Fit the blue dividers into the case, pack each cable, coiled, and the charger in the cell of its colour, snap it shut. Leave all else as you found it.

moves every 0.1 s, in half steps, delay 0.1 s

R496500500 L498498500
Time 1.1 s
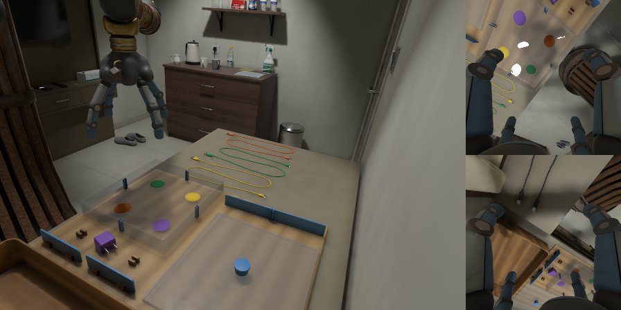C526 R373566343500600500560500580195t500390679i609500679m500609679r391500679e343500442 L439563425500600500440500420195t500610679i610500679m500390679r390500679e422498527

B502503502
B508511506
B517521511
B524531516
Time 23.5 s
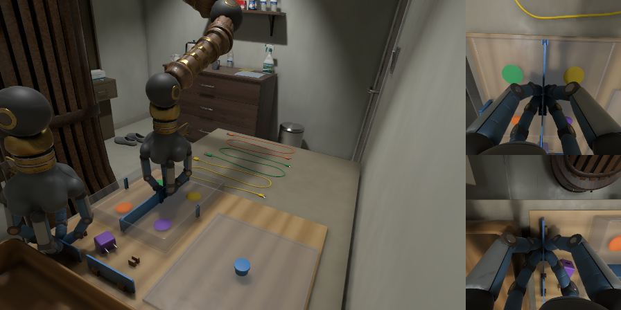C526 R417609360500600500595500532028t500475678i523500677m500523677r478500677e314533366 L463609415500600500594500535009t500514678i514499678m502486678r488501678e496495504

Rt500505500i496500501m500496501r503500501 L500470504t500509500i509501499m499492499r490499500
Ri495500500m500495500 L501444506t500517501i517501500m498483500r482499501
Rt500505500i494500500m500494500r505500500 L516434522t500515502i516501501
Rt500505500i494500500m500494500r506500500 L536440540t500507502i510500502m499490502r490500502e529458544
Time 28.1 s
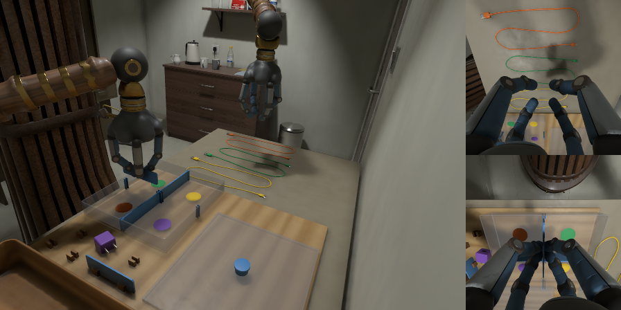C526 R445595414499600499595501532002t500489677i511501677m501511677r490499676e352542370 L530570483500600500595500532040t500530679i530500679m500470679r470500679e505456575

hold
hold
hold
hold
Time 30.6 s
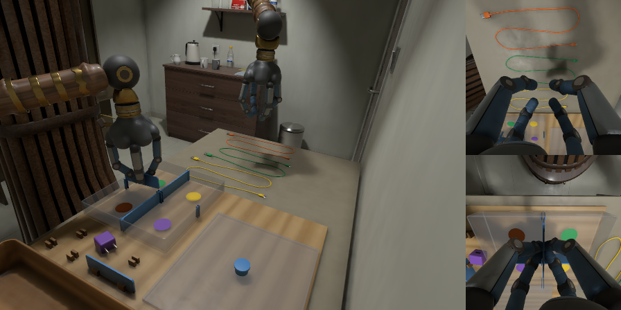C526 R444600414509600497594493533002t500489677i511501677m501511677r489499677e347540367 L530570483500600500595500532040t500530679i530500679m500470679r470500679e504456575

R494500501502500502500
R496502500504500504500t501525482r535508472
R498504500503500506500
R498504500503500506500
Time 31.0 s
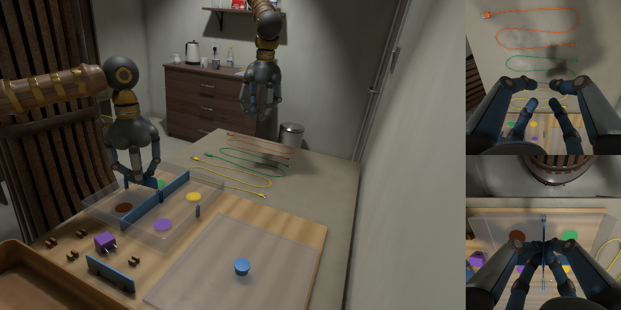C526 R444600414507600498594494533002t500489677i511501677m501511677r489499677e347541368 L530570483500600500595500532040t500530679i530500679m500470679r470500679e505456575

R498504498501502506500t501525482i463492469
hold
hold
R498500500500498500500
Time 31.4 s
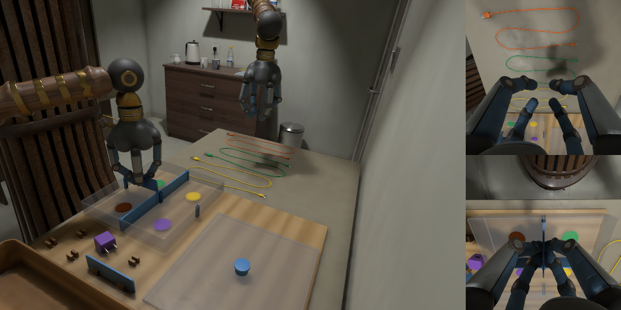C526 R444601414503600499595498532002t500489677i511501677m501511677r490500677e348541369 L530570483500600500595500532040t500530679i530500679m500470679r470500679e505456575

R498500502502494500500
R500500502
R498500500
R498502498500502502500
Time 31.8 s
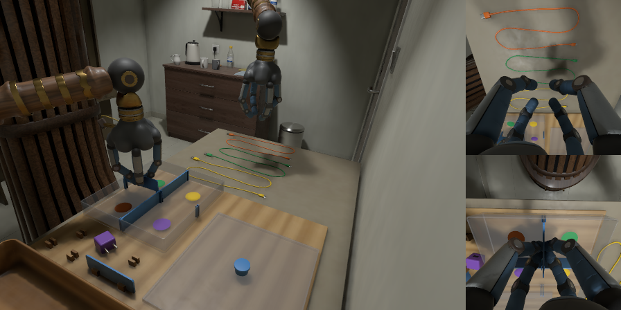C526 R444601414503600500594498534002t500489677i511501677m501511677r489499677e349541368 L530570483500600500595500532040t500530679i530500679m500470679r470500679e504456575

R498504498t501525482i462492468r535509472
R498508498502502502500
R498510498
hold
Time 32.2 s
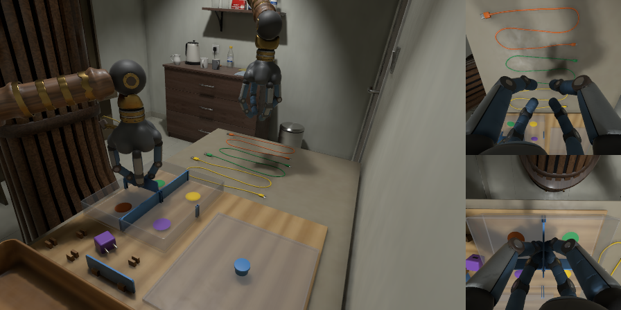C526 R444603414501600501594499533002t500489677i511501677m501511677r489500677e349541369 L530570483500600500595500532040t500530679i530500679m500470679r470500679e504456575

hold
hold
R498506500
R498514500
R498520500
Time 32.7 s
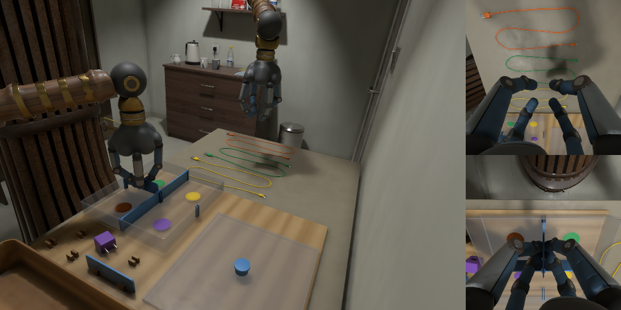C526 R444604414501600501594499533002t500489677i511501677m501511677r489500677e349541369 L530570483500600500595500532040t500530679i530500679m500470679r470500679e504456575

R498522500
R498520500
R498516498t501525482i462491468m496462468r535510472
R498510498
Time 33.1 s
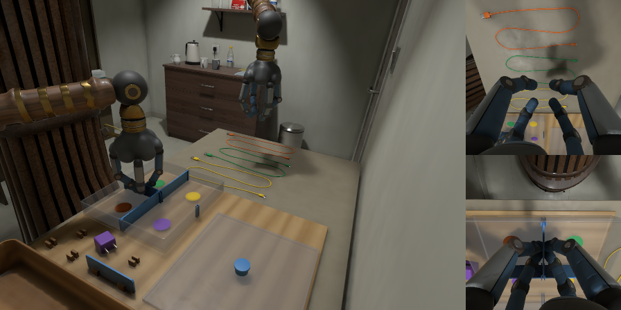C526 R444609414501600501594499533002t500489677i511501677m501511677r490500677e349542370 L530570483500600500595500532040t500530679i530500679m500470679r470500679e505456575

hold
hold
Lt500501500i501500500m500499500r499500500
Lt500511504i517500505m500488504r484500505
Lt500537508i557500507m500463508r449500508
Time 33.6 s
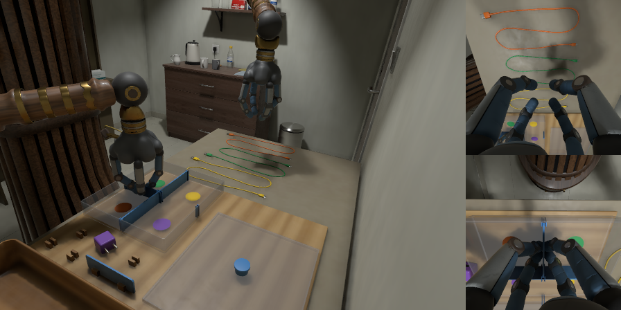C526 R444609414501600501594499533002t500489677i511500677m501511677r490500677e349542370 L530570483500600500595500532040t500530679i530500679m500470679r470500679e505456575

Lt500558505i583500497m500437504r407500492
Lt500562497i594500475m500434496r407500478
Lt500543493m500453492r439500476
Lt500525493r473500484
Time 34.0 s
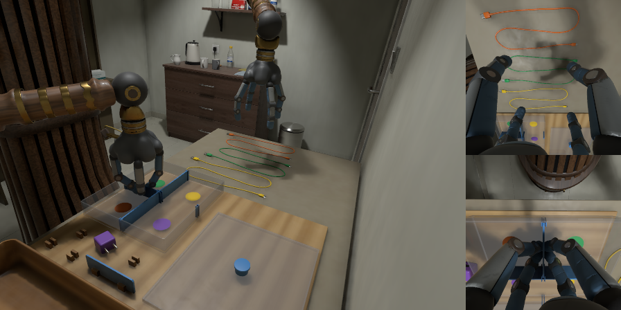C526 R444609414501600501594499533002t500489677i511500677m501511677r490500677e349542370 L530570483500600500595500532153t500587685i609500680m500414685r386500679e505456575

Li514500490r489500491
Rt500524482i463490468m495463468r534511472 Lr491500493
Ri464489468r533512472
Ri463489468 Lt500488500m500504500
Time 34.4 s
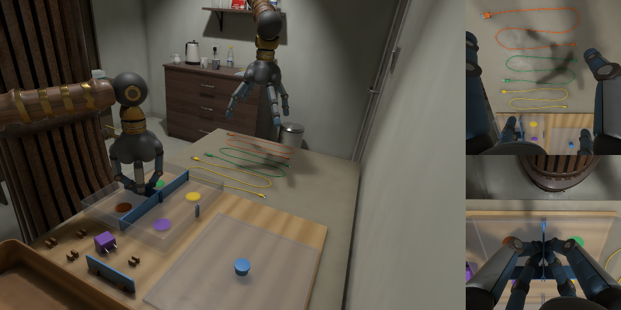C526 R444609414501600501594499533002t500489677i511500677m501511677r489500677e349542370 L530570483500600500595500532195t500612678i645500658m500391679r356500660e505456575

R498504500r534512472 Lt500485500i501500499m500510500
Rt500516489i474496481m496474481r524505483 Lt500487500m500512500
Rt500504498i493498497m499493497r506502497 Lt500493500m500512500
Rt500499500i501500500m500501500r499500500 Lt500495500m500512500
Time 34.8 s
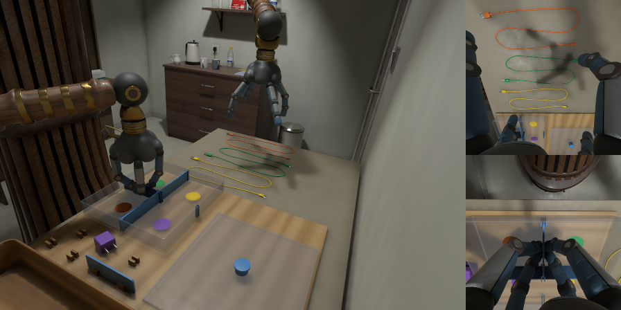C526 R444609414501600501594499533003t500489677i511500677m501511677r489499676e349542370 L530570483500600500595500532175t500596679i646500658m500402679r354500658e505456575

Rt500499500i501500500m500501500r499501500 Lt500495500m500512500
Rt500499499i501500499m500501499r498501499 Lt500495500m500512500
R496502500t500498499i501499499m499501499r498501499 Lt500493500m500512500
Rt500493500i507499500m499508500r492501500 Lt500493500m500512500
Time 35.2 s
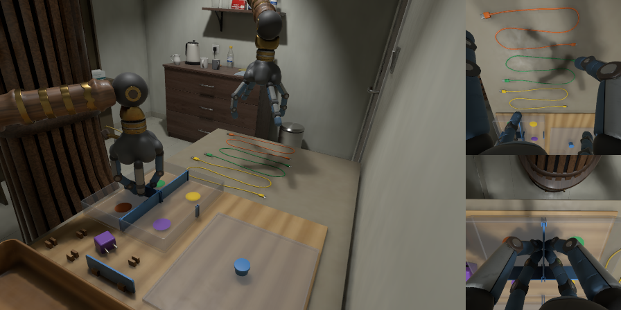C526 R444609414501600501594499533008t500486677i514501678m501513678r487499677e349542370 L530570483500600500595500532157t500591679i646500657m500414679r354500658e505456575

Rt500488502i511499501m499512501r488501502 L496498500t500492500m500512500
Ri511499501 Lt500492500m500512500
Rt500495501i506500501m500506501r494500502 Lt500492500m500512500
Ri502500501 Lt500492500m500512500
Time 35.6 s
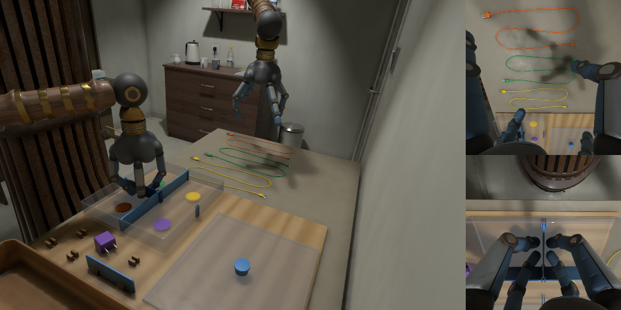C526 R444609414501600501594499533030t500475679i524500678m500524678r476500678e349542369 L530570483500600500595500532130t500580679i646500657m500431679r354500658e504456575

Rt500501500m500500501 Lt500492500m500512500
Lt500491500m500512500
Lt500489500m500512500
R498492500t500495500i505500500m500504500r496500500 Lt500488500m500512499
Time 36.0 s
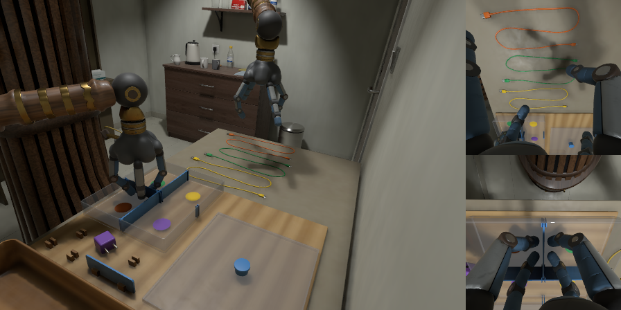C526 R444609414501600501594499533030t500475679i525500679m500525679r475500679e349542369 L530570483500600500595500532105t500569679i646500657m500445679r354500658e504456575

R498470500m500505500r495500500e505504505 Lt500488500m500512494
R498448496r496500500e508502501 Lt500488500m500512490
R500436486e509496495 Lt500488500m500511487
R502438468 Lt500488497m500512490
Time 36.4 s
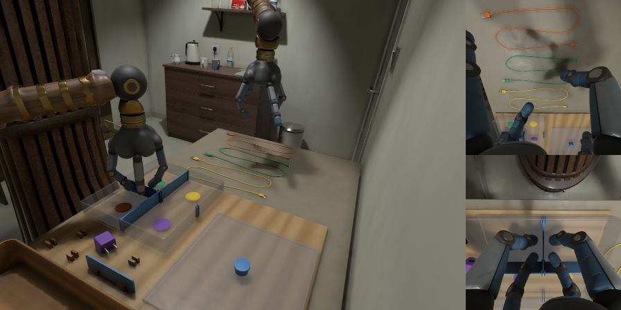C526 R444602413501600501594499533039t500470679i529500679m500529679r471500679e349541369 L530570483500600500595500532074t500554679i646500657m500460671r354500658e504456575

R504454434 Lt500488492m500511494
R507470404 Lt500489489m500509497
R509486388 Lt500489488m500503499
R509498386 Lt500488491m500503499
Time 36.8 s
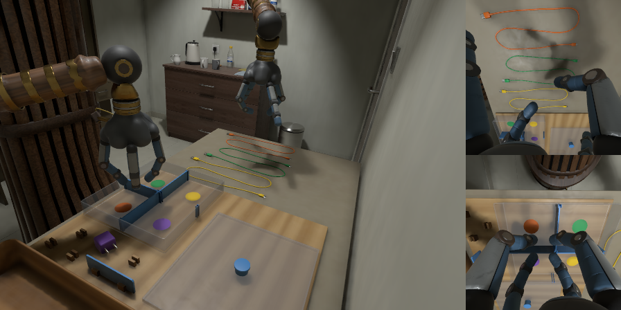C526 R445593401501600501594499533040t500470679i530500679m500530679r471500679e348538364 L530570483500600500595500532049t500540671i646500657m500472663r354500658e504456575

R509504386498500500500 Lt500491495
R509504388 Lt500494499
R509504386 Lt500503502i499500501m500505497r501500500
R511504389498500500500 Lt500508503i500501500m501500500r500500499
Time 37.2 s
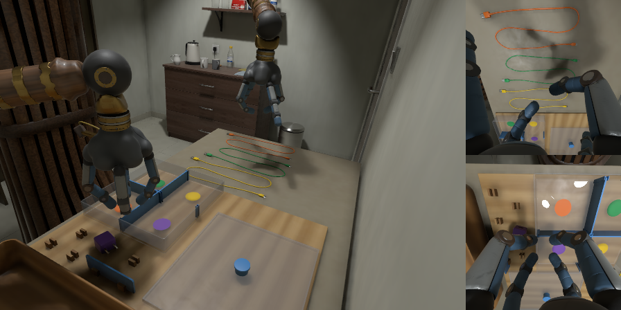C526 R448593376501600500594499533040t500470679i530500679m500530679r471500679e345532355 L530570483500600500595500532034t500528663i646500657m500474663r354500658e504456575

R509504390 Lt500501499m500499501r499500499
R508504396498498500500 Lt500495497m500500501
R506504416 Lt500487493i496500504m500510494r502500502
R505502440 Lt500496499i500499500m500499500r500500501
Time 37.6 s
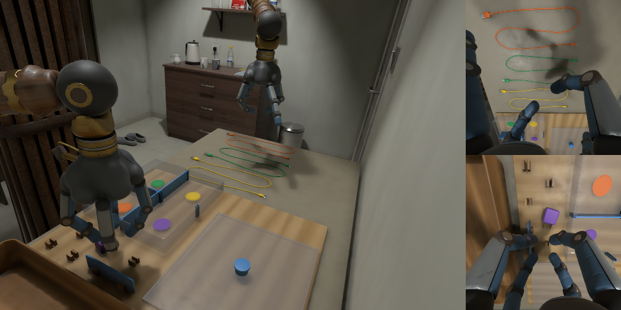C526 R450595349500600500594500534040t500470679i530500679m500530679r470500679e346525347 L530570483500600500595500532033t500528663i646501658m500475662r354500657e504456575

R501500474
R499498494
Li503500497
Lt500500501i504500496
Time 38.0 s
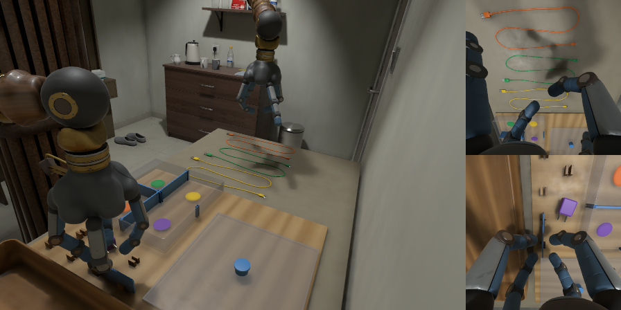C526 R451595343500600500594500534040t500470679i530500679m500530679r470500679e346524347 L530570483500600500595500532032t500526662i643500660m500475662r354500657e504456575

hold
Ri499500500m500498500r501500500
R498514502500502500500t500501500i498500499m500497499r502500499 Li503500497
R496536504500506500500t500509496i487500494m500486493r513500494
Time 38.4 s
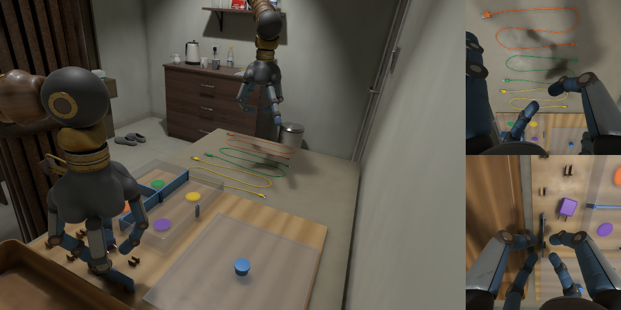C526 R451596343500600500594500534039t500470679i529500679m500529679r471500679e346524347 L530570483500600500595500532032t500526663i643500660m500474662r354500657e504456575

R493544505t500503500i498500500m500498500r502500500
R496540504t500505497i492500496m500491496r508500496 Li503500497
R496536502t500496502i506500503m500506503r494500503
R498534502t500501499i498500499m500497499r502500499
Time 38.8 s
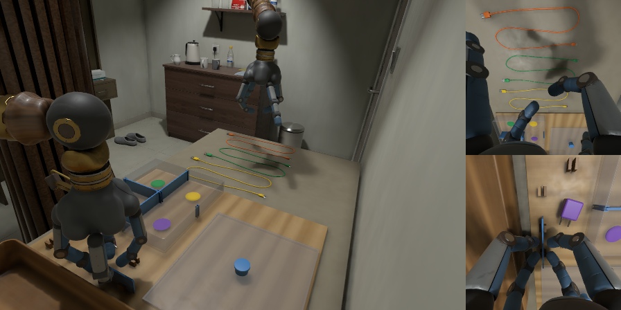C526 R450606344500600500595500532026t500476676i522500676m500521676r478500676e346527350 L530570483500600500595500532032t500526663i641500662m500474662r354500657e504456575

R498524502t500508496i488500494m500488494r512500494 Li503500497
R498510502t500517492i476500487m500477487r524500487
Rt500494503i507500504m500507504r493500504 Li503500497
Rt500490506i514500508m499515508 Li503500497
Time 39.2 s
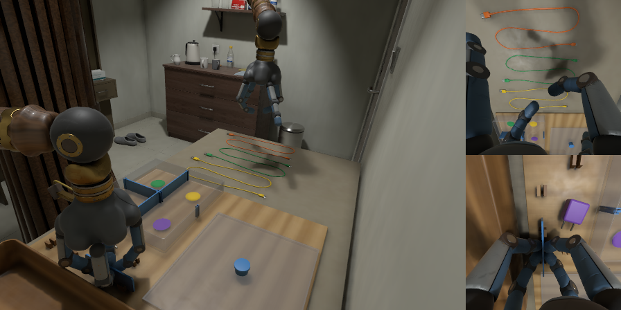C526 R450609344500600500595500532009t500484673i513500672m501512672r487498672e346528351 L530570483500600500595500532032t500526663i640500663m500474662r354500657e504456575

Rt500496503i504500503m499504503r496502503 Li503500497
Rt500515492i480500488m500479488r521501488 Li507500494
Rt500526483i463500474m500462473r537500474
Rt500523485i468500476m500468475r532500476 Li508500493
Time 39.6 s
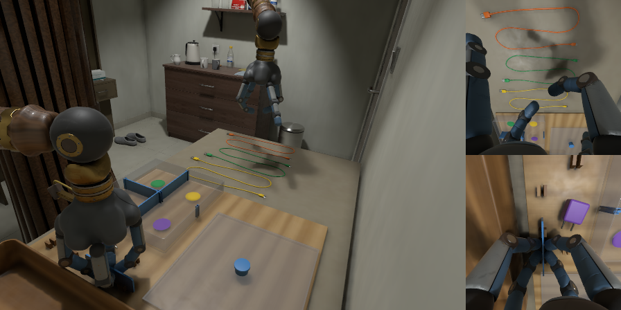C526 R450609344500600500595500532004t500486672i511500671m501510672r489498672e346528351 L530570483500600500595500532032t500526663i643500660m500474662r354500657e504456575

Rt500516490i474501481m499474481r526502481 Li503500497
Rm499475481
Rr525503481
R500504502i474500481m499474480
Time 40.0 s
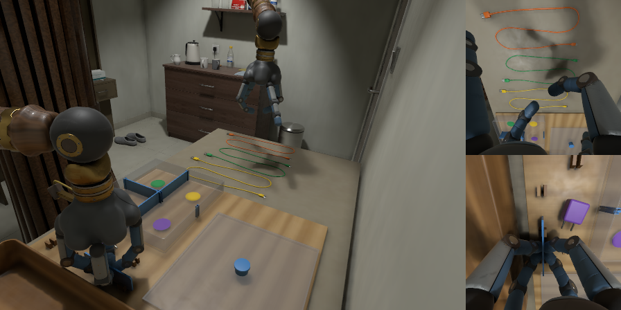C526 R450609344500600500595500532003t500487672i511500671m501510672r489498672e346528351 L530570483500600500595500532032t500526663i646500658m500474662r354500657e504456575

R500508502r525504481
hold
R498502502
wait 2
R498478502e503490488
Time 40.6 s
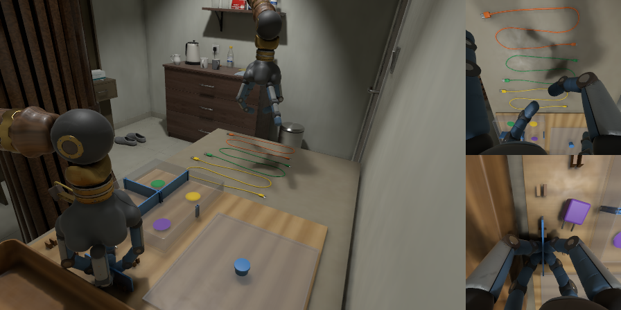C526 R450610344500600500595500532003t500487672i511500671m501510672r489498672e346528352 L530570483500600500595500532032t500526663i646500657m500474662r354500657e504456575

R500454504
R504440515
R510438531i474500480r525505480
R523444559
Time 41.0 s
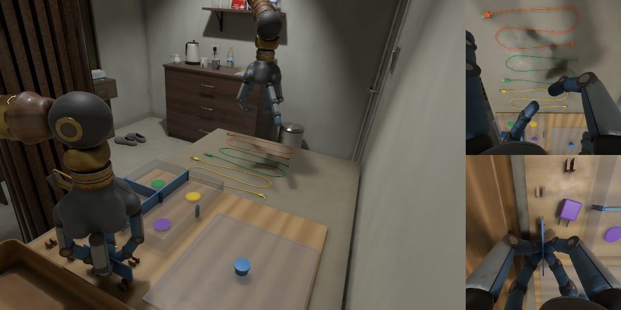C526 R451600346500600499595500532003t500487672i511500672m501510672r489498672e346526349 L530570483500600500595500532032t500526663i646500657m500474662r354500657e504456575

R534458585
R542478602e559510515
R544496608e564512522
R544506610r525506480e567516530
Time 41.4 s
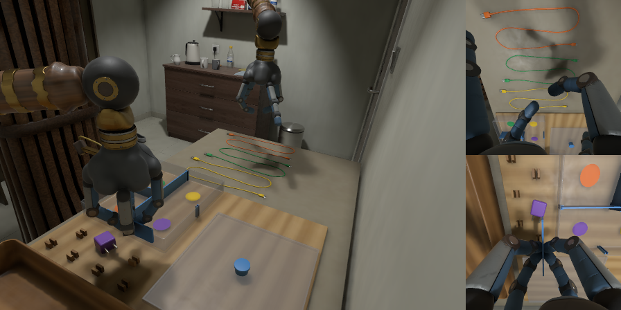C526 R458593362500600499595500532003t500487672i511500672m501510672r489498672e354528351 L530570483500600500595500532032t500526663i646500657m500474662r354500657e504456575

R544506608e568516534
R542504606e568514536
R540504601e566512536
R534504585e557508531
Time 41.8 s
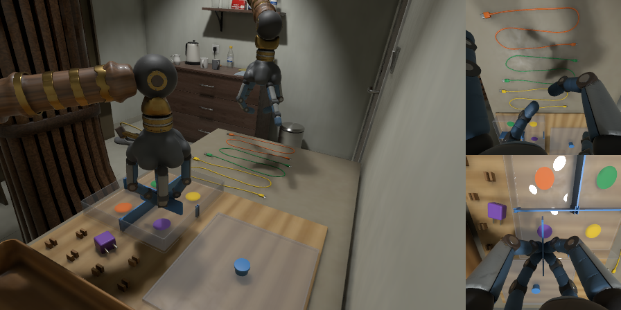C526 R470594388500600499595501531003t500487672i511500672m501510672r489498672e372532360 L530570483500600500595500532032t500526663i646500657m500474662r354500657e505456575

R525502563
R512500532t500514490r525507480
R501500508
hold
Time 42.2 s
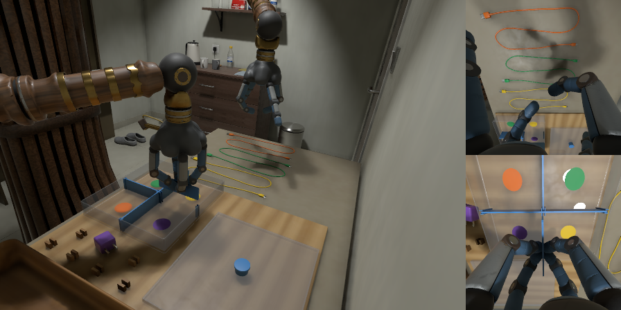C526 R475595399500600499595501532003t500487672i511500672m501510672r489498672e377532363 L530570483500600500595500532032t500526663i646500657m500474662r354500657e504456575

R496498498
hold
Ri474499479m499474479r525508480
R496502500502500502500
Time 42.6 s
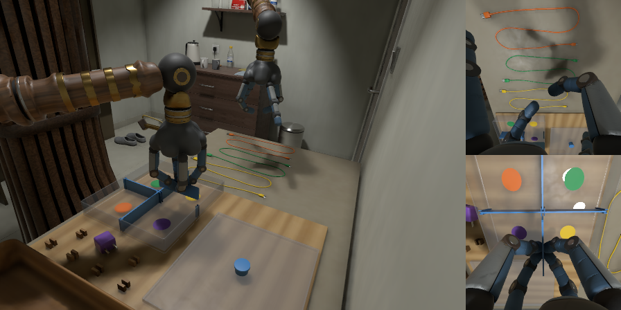C526 R475595399500600500595500532004t500487672i511500672m501510672r489498672e377532363 L530570483500600500595500532032t500526663i646500657m500474662r354500657e504456575

R496508502505498507500
R496512502505498507500
R498510500504500504500
R498510500502500504500
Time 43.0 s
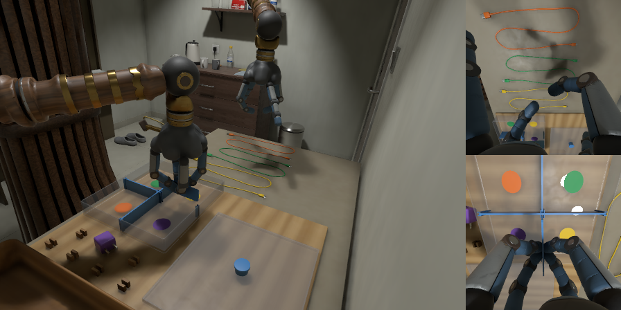C526 R474597400496600502595503532004t500487672i511500672m501510672r489498672e378532364 L530570483500600500595500532032t500526663i646500657m500474662r354500657e504456575

R498510500502500504500
R498508500
R500506500t500513491m499473479r525509480
R500502502500500500500
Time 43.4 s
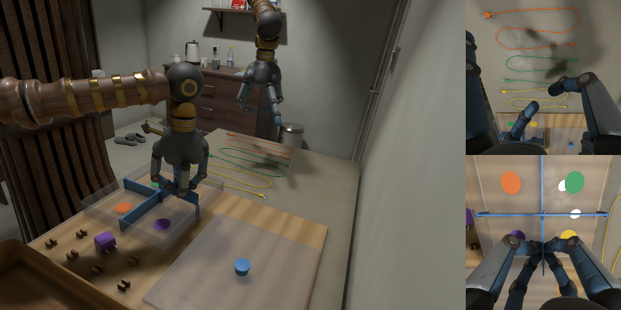C526 R474599400494600503595505532003t500487672i511500672m501510672r489498672e380532364 L530570483500600500595500532032t500526663i646500657m500474662r354500657e504456575

hold
R496500500
R495500495
R495500493502500500500
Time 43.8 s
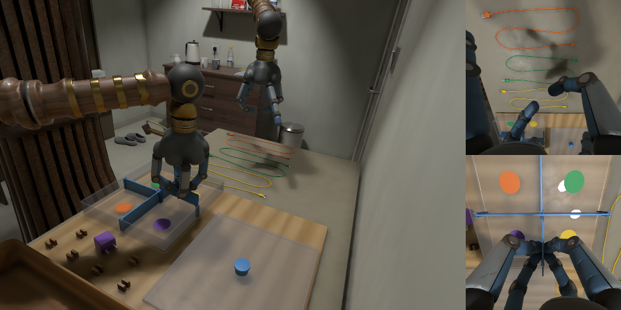C526 R474600400493600503595505532003t500487672i511500672m501510672r489498672e380532364 L530570483500600500595500532032t500526663i646500657m500474662r354500657e504456575

R496500496
R500500498i473499479m498473478r525510480
R502500500
R502500500
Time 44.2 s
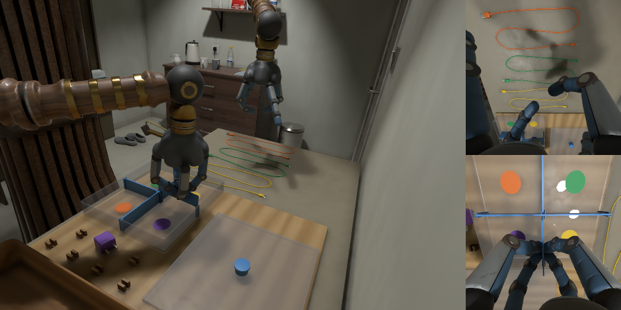C526 R475600399493600504595505532004t500487672i511500672m501510672r489498672e380532364 L530570483500600500595500532032t500526663i646500657m500474662r354500657e504456575

R502500498
R502500498498500498500
R500502498497500494500
R498504500497500492500
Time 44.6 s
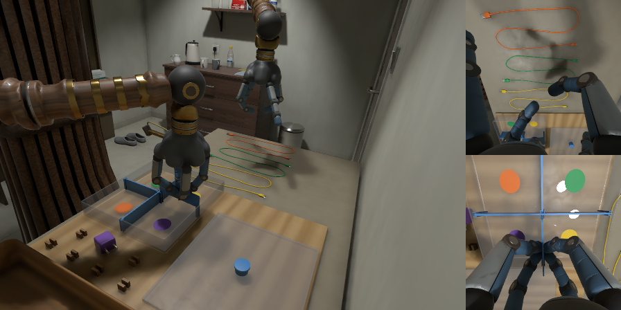C526 R475600399494600503595505532004t500487672i511500672m501510672r489498672e379533364 L530570483500600500595500532032t500526663i646500657m500474662r354500657e504456575

R496504502497502494500t500512492m498472478r525511480
R496502502498502496500
R498500502
R498500500
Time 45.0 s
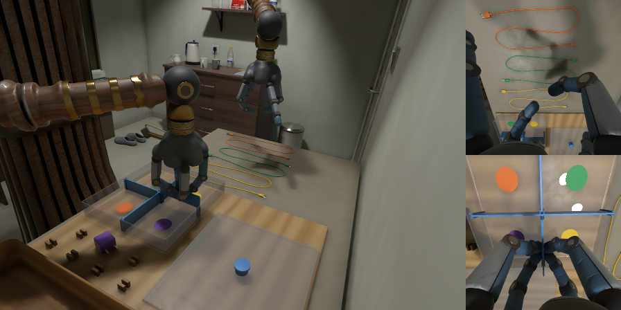C526 R475601399498600502595501531004t500487672i511500672m501510672r489498672e377534365 L530570483500600500595500532032t500526663i646500657m500474662r354500657e504456575

R496500498498496500500
R494500497498494498500
R496500498500496498500i473498478m498472477r525512480
R496500500
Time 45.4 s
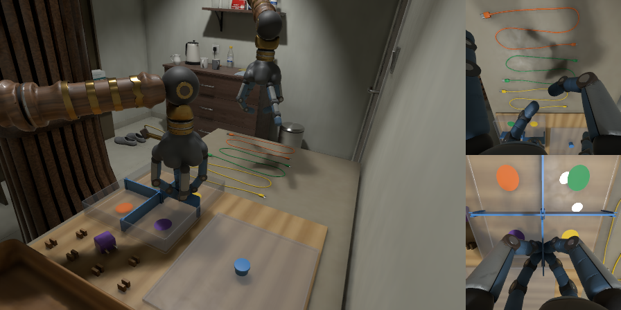C526 R475601399499600501594501533004t500487672i511500672m501510672r489498672e377534364 L530570483500600500595500532032t500526663i646500657m500474662r354500657e504456575

R496502500500502498500
R496504502498502498500
R496508502
R498508502498500498500
